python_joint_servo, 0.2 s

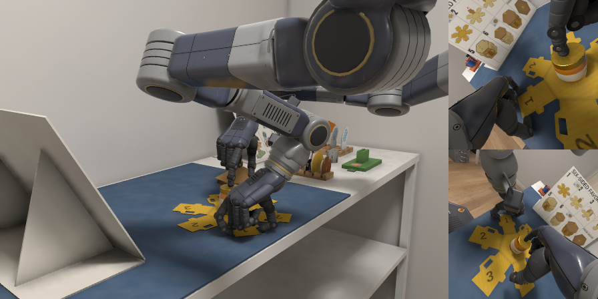R joints 10 74 -72 49 103 -83 -78, 535 15 80, 0 1 -100, -38 92 1, 54, tips 15 0 124, 15 95 125, 6 44 74, -10 40 66, -21 39 59. L joints 10 84 -116 98 66 -100 160, 405 105 6, 0 0 -100, -38 -92 0, 35, tips 15 -13 110, 15 -82 111, 6 -43 74, -10 -40 66, -22 -39 59. Torso joints 579. Base. Camera -196 596 340, 79 -58 -21, -59 -81 0
right.servo_j([0.169, 1.283, -1.257, 0.850, 1.792, -1.452, -1.364])
right.gripper.move(0.054)
right.move_thumb(0.015, 0.000, 0.124)
right.move_index(0.015, 0.095, 0.125)
right.move_middle(0.006, 0.044, 0.074)
right.move_ring(-0.010, 0.040, 0.066)
right.move_little(-0.021, 0.039, 0.059)
left.servo_j([0.177, 1.458, -2.019, 1.704, 1.157, -1.754, 2.798])
left.gripper.move(0.035)
left.move_thumb(0.015, -0.013, 0.110)
left.move_index(0.015, -0.082, 0.111)
left.move_middle(0.006, -0.043, 0.074)
left.move_ring(-0.010, -0.040, 0.066)
left.move_little(-0.022, -0.039, 0.059)
torso.move(0.579)
base.move(0.000, 0.000, 0.000)

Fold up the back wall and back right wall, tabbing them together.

right.servo_j([0.166, 1.283, -1.264, 0.851, 1.783, -1.447, -1.359])
right.gripper.move(0.053)
right.move_index(0.016, 0.093, 0.125)
right.move_middle(0.006, 0.043, 0.073)
right.move_ring(-0.010, 0.040, 0.065)
right.move_little(-0.021, 0.039, 0.060)
left.servo_j([0.177, 1.454, -2.025, 1.700, 1.155, -1.747, 2.797])
left.gripper.move(0.027)
left.move_thumb(0.016, -0.017, 0.107)
left.move_index(0.016, -0.076, 0.108)
left.move_little(-0.021, -0.039, 0.059)
